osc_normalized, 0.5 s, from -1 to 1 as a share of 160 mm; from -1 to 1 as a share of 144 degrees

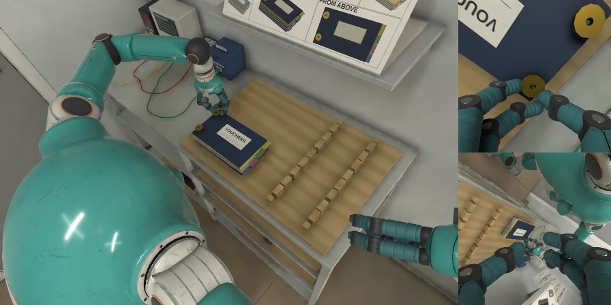R 288 -368 364, -14 79 -60, -65 39 66, 19, tips 0 -19 145, 12 18 146, -12 18 147. L 449 228 73, 1 0 -100, -62 79 -1, 4, tips 0 12 144, 12 -21 147, -12 3 140. Base. Camera 94 -389 786, 30 51 -81, 72 -67 -16

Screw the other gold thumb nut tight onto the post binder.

[0.000, 0.000, 0.000, 0.000, 0.000, 0.000, 0.69, 0.000, 0.000, 0.000, 0.000, 0.000, 0.000, 0.000, 0.000, 0.000, 0.000, 0.000, 0.000, 0.000, 0.000, 0.000, 0.86, 0.000, 0.126, 0.058, 0.000, -0.208, 0.080, 0.000, -0.031, 0.008, 0.000, 0.000, 0.000]
